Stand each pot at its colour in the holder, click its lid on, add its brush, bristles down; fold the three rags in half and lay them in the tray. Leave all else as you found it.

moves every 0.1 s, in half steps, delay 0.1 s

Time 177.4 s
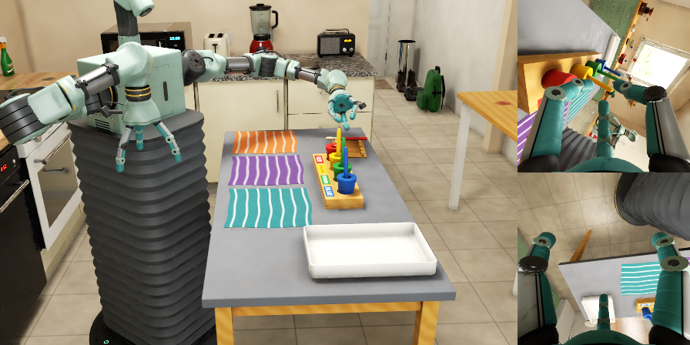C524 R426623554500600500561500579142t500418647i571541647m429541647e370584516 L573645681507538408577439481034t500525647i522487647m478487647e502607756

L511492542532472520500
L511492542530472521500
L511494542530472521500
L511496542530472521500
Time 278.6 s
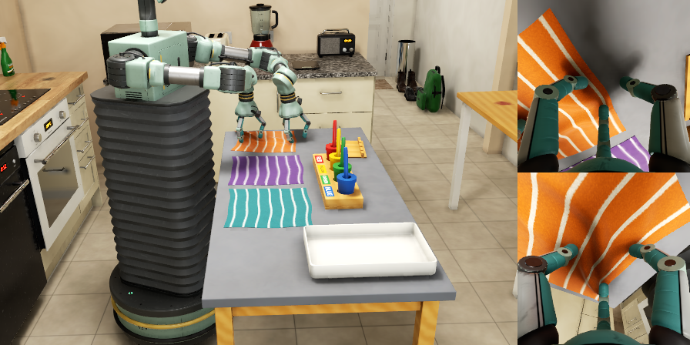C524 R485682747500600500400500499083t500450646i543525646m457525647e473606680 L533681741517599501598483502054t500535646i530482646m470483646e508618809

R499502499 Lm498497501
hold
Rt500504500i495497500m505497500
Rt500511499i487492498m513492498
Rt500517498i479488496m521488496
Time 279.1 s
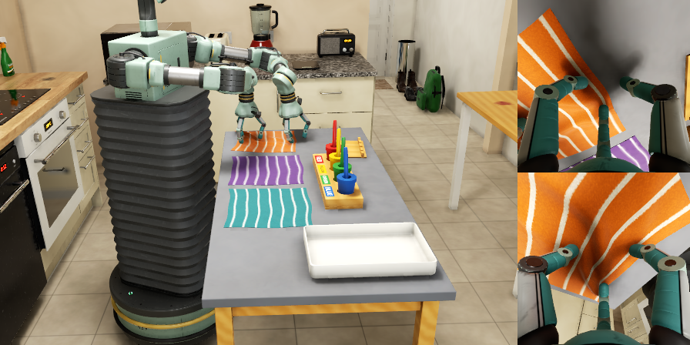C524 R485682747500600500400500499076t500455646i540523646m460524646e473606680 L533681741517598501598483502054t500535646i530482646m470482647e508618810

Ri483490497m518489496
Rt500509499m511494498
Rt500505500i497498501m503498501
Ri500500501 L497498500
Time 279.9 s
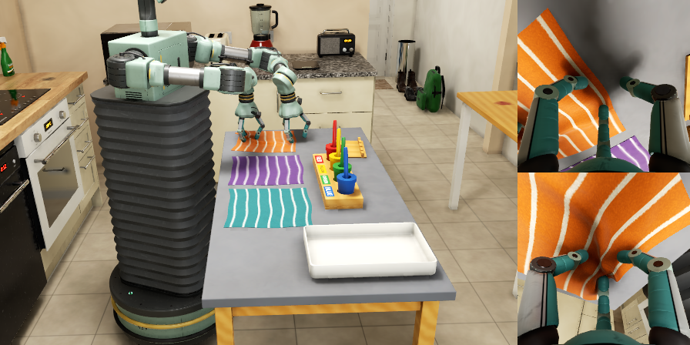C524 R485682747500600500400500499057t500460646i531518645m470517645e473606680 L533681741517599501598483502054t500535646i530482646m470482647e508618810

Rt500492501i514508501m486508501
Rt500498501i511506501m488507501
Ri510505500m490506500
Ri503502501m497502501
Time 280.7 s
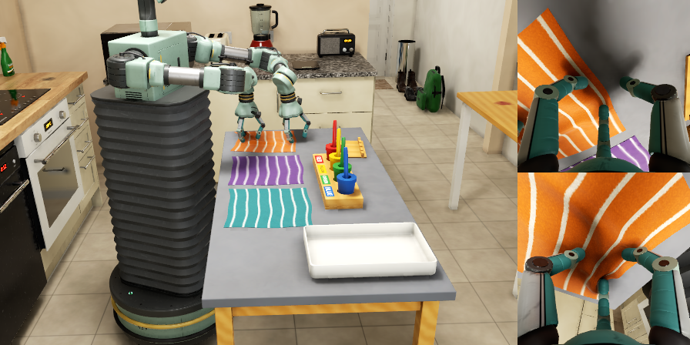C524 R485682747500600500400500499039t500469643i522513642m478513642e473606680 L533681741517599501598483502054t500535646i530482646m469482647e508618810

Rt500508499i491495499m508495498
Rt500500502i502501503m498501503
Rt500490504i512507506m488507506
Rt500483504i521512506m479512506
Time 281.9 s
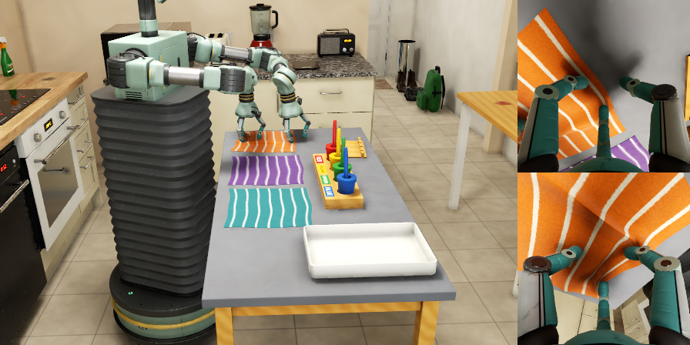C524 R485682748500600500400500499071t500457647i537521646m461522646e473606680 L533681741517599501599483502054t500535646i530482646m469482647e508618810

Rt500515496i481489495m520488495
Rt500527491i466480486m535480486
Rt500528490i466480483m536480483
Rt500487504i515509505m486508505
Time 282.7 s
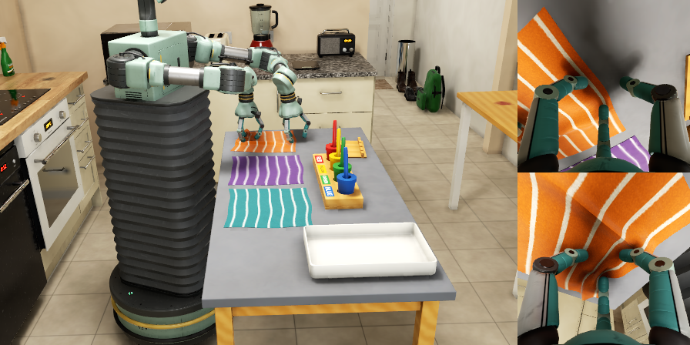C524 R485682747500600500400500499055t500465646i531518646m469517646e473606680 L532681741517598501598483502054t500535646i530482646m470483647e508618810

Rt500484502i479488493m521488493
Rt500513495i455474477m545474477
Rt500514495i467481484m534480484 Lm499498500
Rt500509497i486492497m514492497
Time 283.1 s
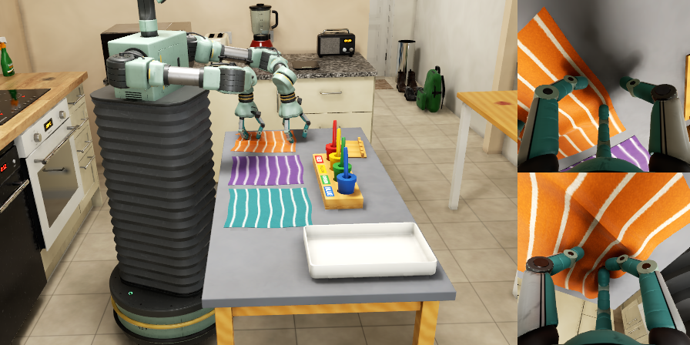C524 R485682747500600500400500499015t500469644i507498638m493498638e473606680 L533681741517599501599483502054t500535646i530482646m470483647e508618810

Rt500499503i516516510m485515510
Rt500499504i526524508m473524508
Rt500495502i534526504m465527504
Rt500494501i529521500m476515501
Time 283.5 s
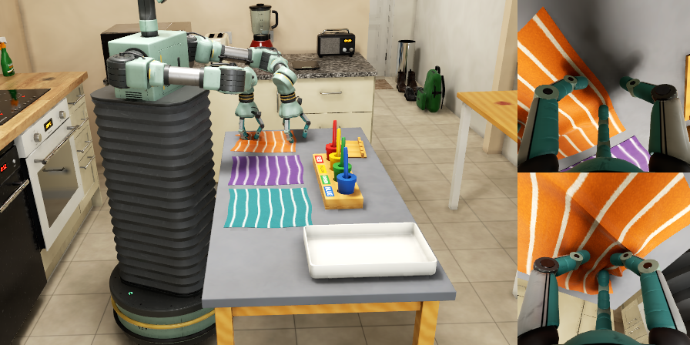C524 R485682747500600500400500499046t500468647i526517647m475516646e473606680 L533681741517599501598483502054t500535646i530482646m470482647e508618810

Rt500495500i522515498m483509499
hold
Rt500507498i494494499m506495499
Rt500519495i472481495m525484494
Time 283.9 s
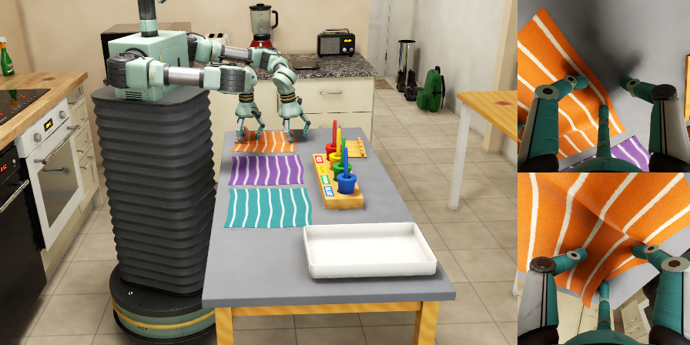C524 R485682747500600500400500499073t500465646i544528645m461523646e473606680 L533681741517599501598483502054t500535646i530482646m469482647e508618810

Rt500529488i458473485m539477484
Rt500526488i463477483m535480482 Lm500499500
Rt500481506i512507506m485509507
Rt500471510i525515512m472516512
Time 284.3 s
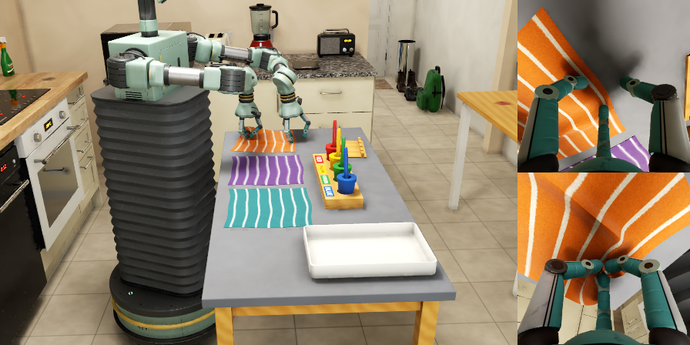C524 R485682747500600500400500499009t500486639i511506638m491506637e473606680 L533681741517599501599483502054t500535646i530482646m470482647e508618810

Rt500473508i526515510m471516510
Rt500488502i510506502m489506502
Rt500494500i506503501m499501500
Rm502499500
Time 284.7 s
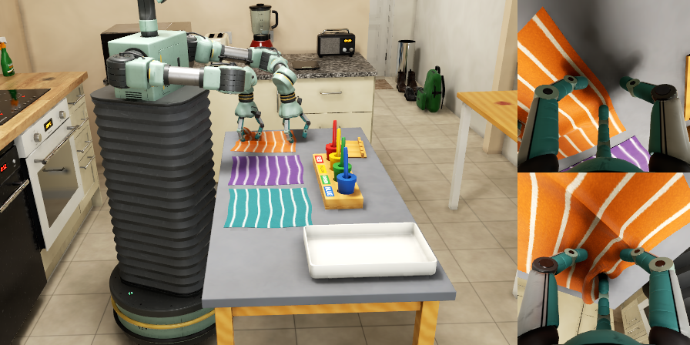C524 R485682748500600500400500499059t500463647i531518646m466520647e473606680 L533681741517598501598483502054t500535646i530482646m470482646e508618810

Rt500496499i504502501
Rt500501500m501499500
hold
Rt500501501i502500501m502499500
Rt500501500i499499500m503498499
R497502497t500512497i486491496m516491495
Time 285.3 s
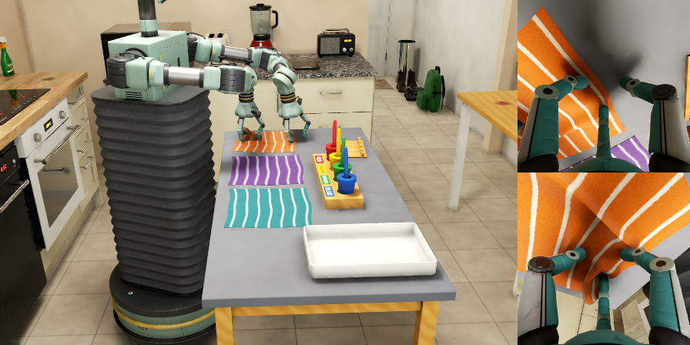C524 R485682748500600500400500499058t500462647i531518646m469518647e473606680 L533681741517599501598483502054t500535646i530482646m470482646e508618810

R499502499t500524492i471483487m529483487 Lm500499501
Rt500531486i463478477m536479478
Rt500521492i476486486m523486487
Rt500507499i491496498m509496498
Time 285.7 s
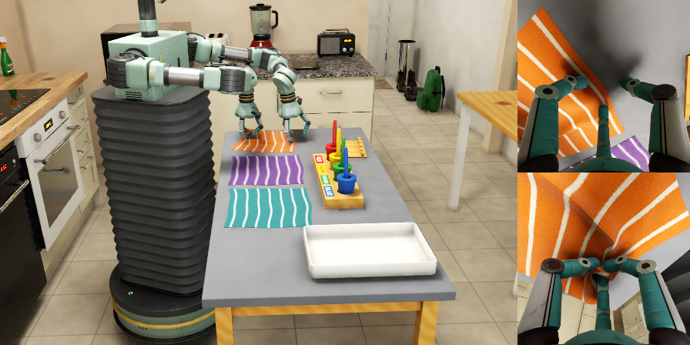C524 R485682748500600500400500499003t500487638i507502636m492502636e473607680 L533681741517599501599483502054t500535646i530482646m470482647e508618810

Rt500502502i495500501m505500501
Rt500492503i506506505m494506505
Rt500484505i517512507m483512507
Rt500480506i519512507m481513507 Lm499500500
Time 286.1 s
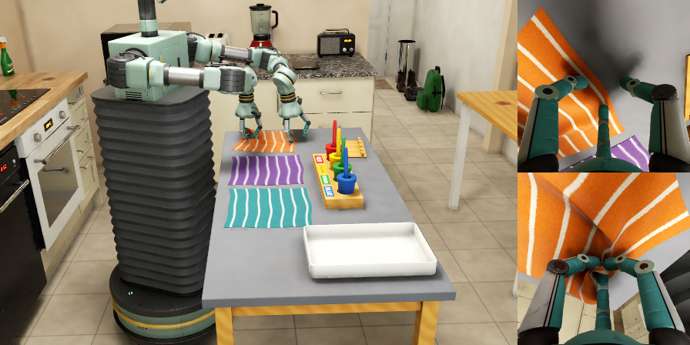C524 R485682748500600500400500499018t500479643i513507642m486507643e473607680 L533681741517599501599483502054t500535646i530482646m470482647e508618810

Rt500462505i491495497m509495497 L497498500
Rt500480504i471484484m530483483
Rt500498500i463479473m539478472
Rt500513495i472484479m529484478 Lm500499500
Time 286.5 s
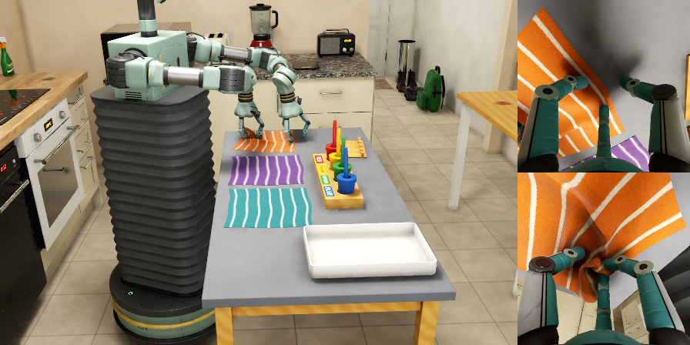C524 R485682748501600500400501499020t500461647i507498639m492498639e473606680 L532681741517598501598483502054t500535646i530482646m469483647e508618810

Rt500519492i466487481m535486480
Rt500508496i471494489m530493489
Rt500498500i475496491m526496491
Rt500498501i481500492m520500491
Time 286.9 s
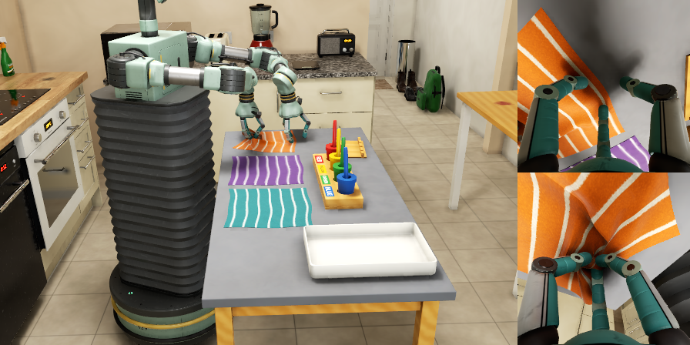C524 R485682748500600500400500499019t500471643i506490644m494491645e473606680 L533681741517599501599483502054t500535646i530482646m470482647e508618810

Rt500499502i500511499m501510498
Rt500501503i517520502m484520501
Rt500501502i520523502m481522501
Ri521520501m481518501
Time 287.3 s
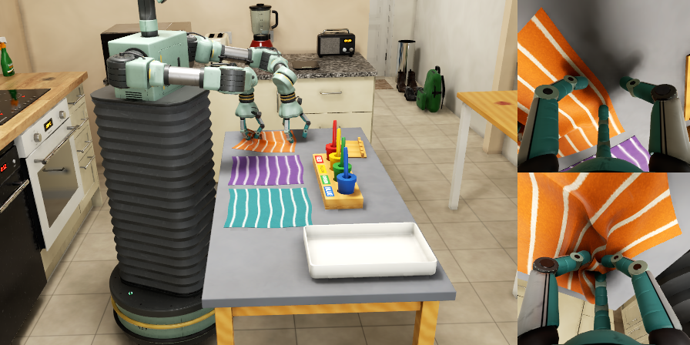C524 R485682747500600500400500499028t500470646i516506645m483507646e473606680 L533681741517599501599483502054t500535646i530482646m470482647e508618810

Rt500500501i517515500m490509500
Ri513511500
Rt500501501i508505501m500500501
Ri501499501m502499500
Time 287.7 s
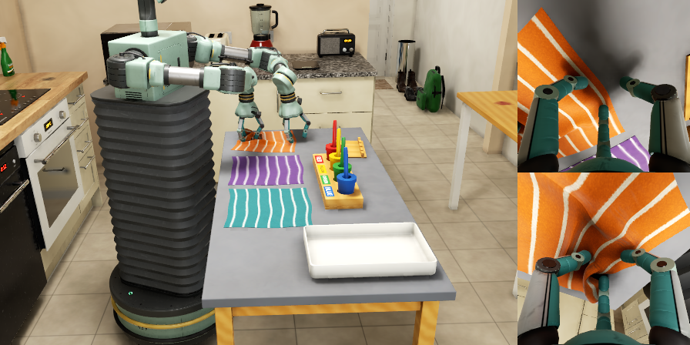C524 R485682747501600500400501499050t500470647i532521645m473516646e473606680 L533681741517599501598483502054t500535646i530482646m470482647e508618810

Rt500501500i495495501m501499500
Rt500515495i484489496m517490493
Rt500527488i470481486m530482483 Lm500501500
Rt500530484i464478478m534480476
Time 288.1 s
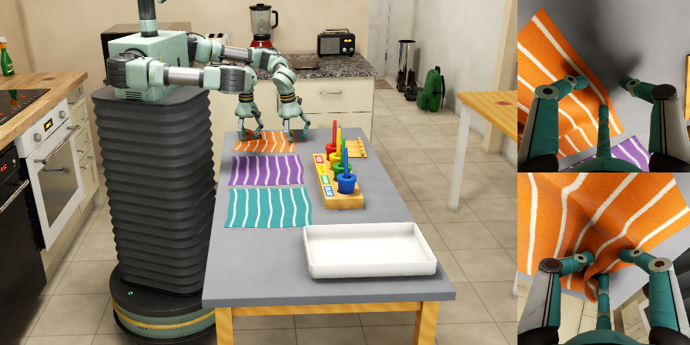C524 R485682747500600500400500499016t500485642i517510642m489506640e473606680 L532681741517599501598483502054t500535646i530482646m469482647e508618810

Rt500517492i481488489m519489489
Rt500509498i495496499m509495497
Rt500505499i497498500m506496499
Rt500495501i505502504m496502503 Lm501500500
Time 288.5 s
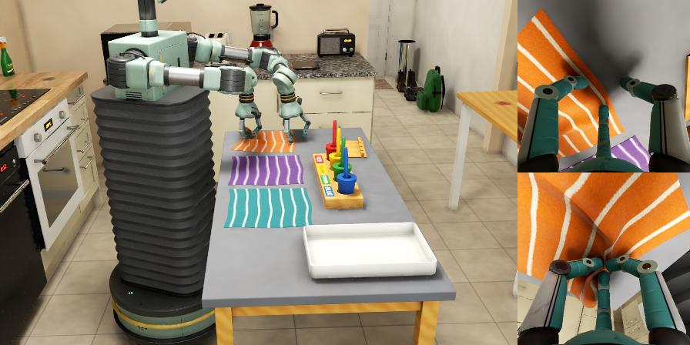C524 R485682748500600500400500499004t500489643i510506639m493504639e473607680 L532681741517599501599483502054t500535646i530482646m469483647e508618810

Rt500487503i512506507m486508507
Rt500486504i513507507m484510507
Rt500489503m487507504
Rt500492502i507504502m494503501
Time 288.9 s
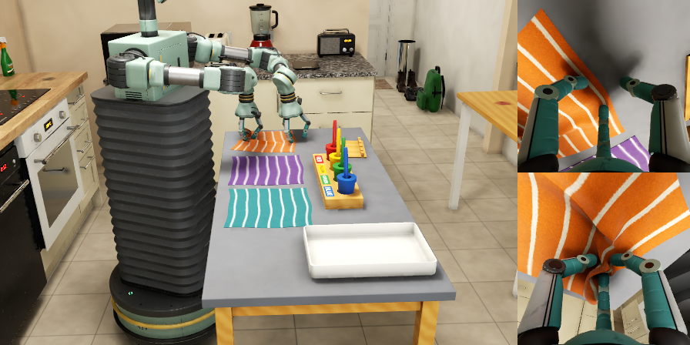C524 R485682748500600500400500499030t500477646i519511645m480512646e473606680 L532681741517599501598483502054t500535646i530482646m470482647e508618810

Rt500493502i507504502m496502501
Rt500497502i505503502m499501501
Rt500503499i496498499m505497498
Rt500509496i488493495m513493494
Rt500514495i483490492m518490492
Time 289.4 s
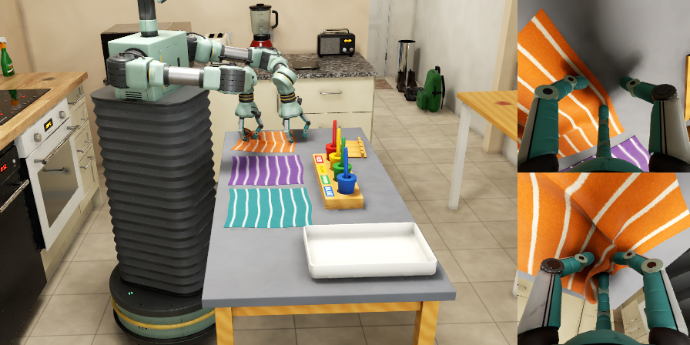C524 R485682748500600500400500499031t500476646i520511645m480512645e473606680 L532681741517599501598483502054t500535646i530482646m470482647e508618810

Rt500509497i488493495m511494495
Rt500493504i509505505m492505505
Rt500489505i514508507m487508507
Rt500493504i511507506m490506506 Lm500501500
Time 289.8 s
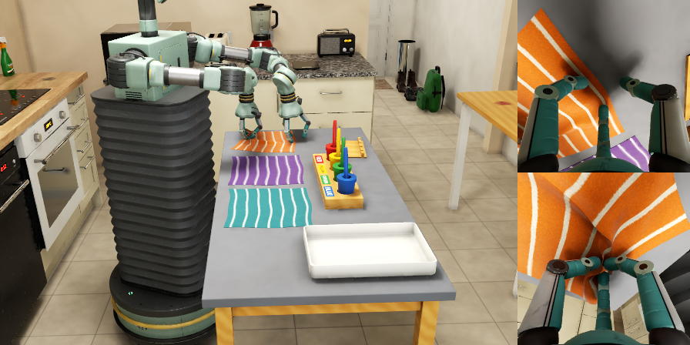C524 R485682748500600500400500499016t500483644i513507644m486508644e473606680 L533681741517599501599483502054t500535646i530482646m470482647e508618810

Rt500495503m497501502
Rt500498502i502502502m500500501
Rt500504499i495497498m507496497
Rt500512494i485492492m516490491 Lm500499500
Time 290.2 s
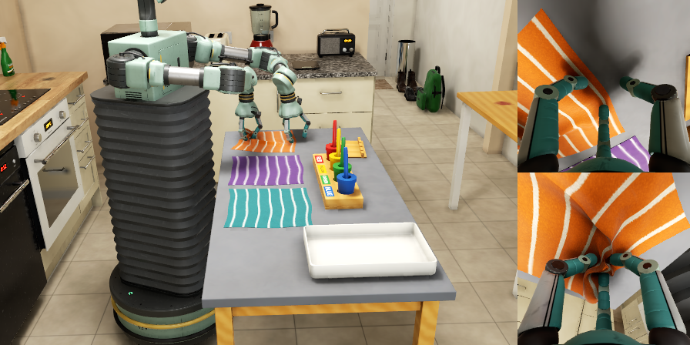C524 R485682748500600500400500499023t500481646i516509646m483510646e473606680 L532681741517599501598483502054t500535646i530482646m470483647e508618810

Rt500520490i476486485m525485484
Rt500517491i480489487
Ri484491490m516491490
Rt500518489i479488484m521488484
Rt500519489i478487483m522487483 Lm499500500
Rt500523486i474485478m526486478
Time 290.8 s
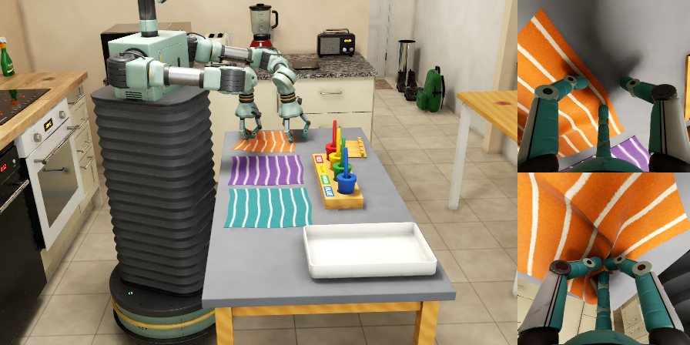C524 R485682748500600500400500499003t500489643i507504642m493504642e473607680 L532681741517599501599483502054t500535646i530482646m470483647e508618810

Rt500523485
Rt500523485i474485477m527485477
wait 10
Lm500501500
Lm500501501
hold
hold
hold
hold
R497498497 Lm499500500
hold
hold
hold
R496496498 L497486500500500503500t500506500i506497500m494497499
R496494498 L496476498t500515500i513493500m485491499
R497492497 L494470497500508506500m485491499
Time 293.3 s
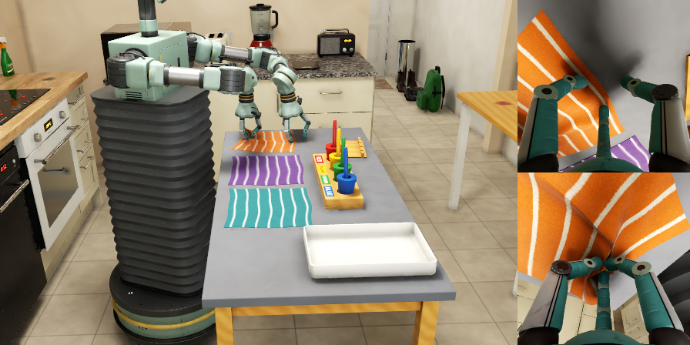C524 R485682747500600500400500499003t500489643i507504642m493504642e473606680 L533679741516599501599484502067t500542646i535479647m464480646e508617810

R499490499 L490472498501516507500m492495500
L490480498502528509500
R497492500 L489486499502536509500
L490492498504542507500
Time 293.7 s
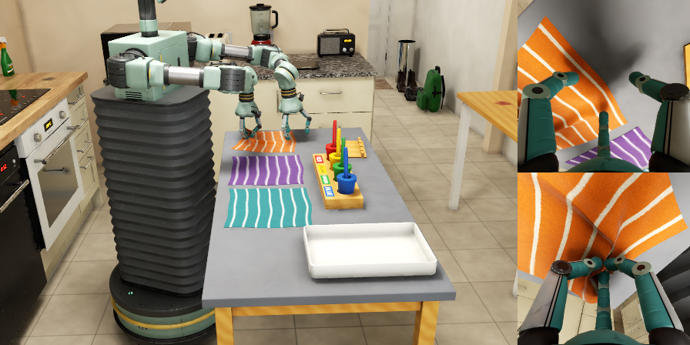C524 R485681747500600500400500499003t500489643i507504642m493504642e473606680 L531676741512599500599489488084t500550646i543475646m456474646e509614810

R497492500 L490492498504544507500m501500500
L487494498504544507500
R497492500 L487494498504546507500
R496494498 L487494498503546506500
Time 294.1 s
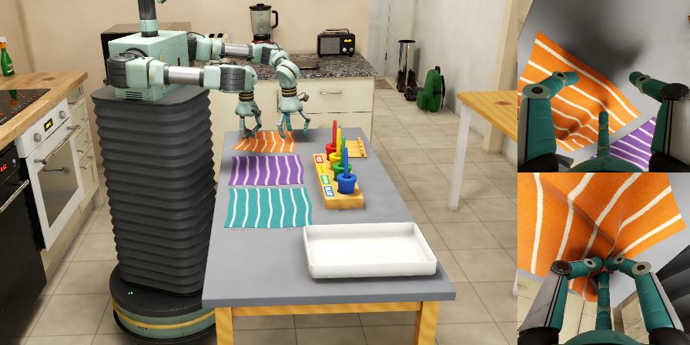C524 R485681747500600500400500499003t500489643i507504642m493504642e473605680 L530676741507600499593493463084t500550646i543475646m456474646e509612810

R496494498 L487494498501546507500
R496494498 L487496498502544509500
R497494500 L489496499502544509500
R497494500 L490496498503540506500
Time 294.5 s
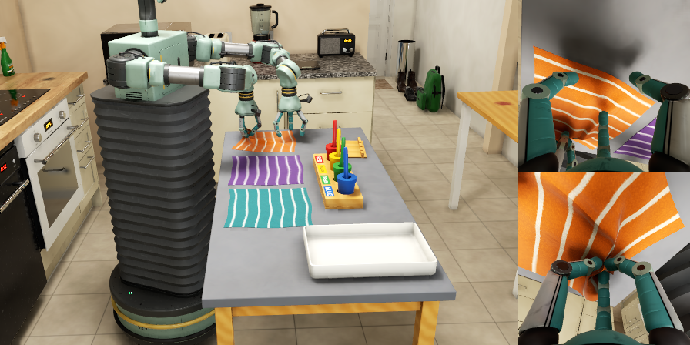C524 R485680747500600500400500499003t500489643i507504642m493504642e473605680 L528675741502600499580498439084t500550646i543475646m456474646e510609809

R497494500 L490498498503534506500
L490500498503528503500
R496494498 L490500498501524501500
R497492497 L490502498500522500500
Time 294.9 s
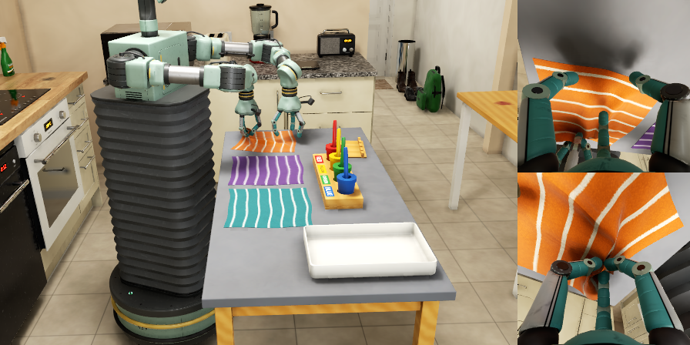C524 R485679747500600500400500499003t500489643i507504642m493504642e473604680 L527676741500600501567501426084t500550646i543475646m456474646e510608808

L489502499500522500500
R499492499 L490504498500520500500
R497492500 L490504498500520500500
L493504498500518500500
